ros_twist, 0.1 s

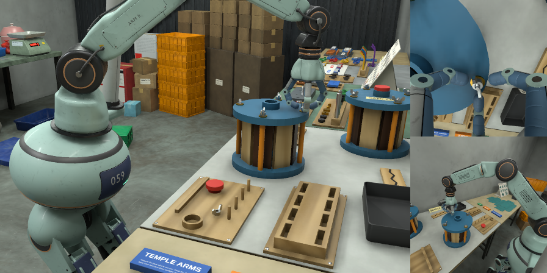R 519 281 186, -1 -1 -100, 96 -28 -1, 35, tips 0 -26 133, 23 12 132, -22 13 132. Base. Camera 698 -905 516, -36 87 -33, 92 38 0

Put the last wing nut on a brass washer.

twist: {linear: {x: 0.000, y: 0.000, z: 0.040}, angular: {x: 0.00, y: 0.00, z: 0.00}}
gripper: {position: 0.035}
thumb: {thumb_x: 0.000, thumb_y: 0.000, thumb_z: 0.000}
index: {index_x: 0.000, index_y: 0.000, index_z: 0.000}
middle: {middle_x: 0.000, middle_y: 0.000, middle_z: 0.000}
cmd_vel: {linear: {x: 0.000, y: 0.000}, angular: {z: 0.00}}
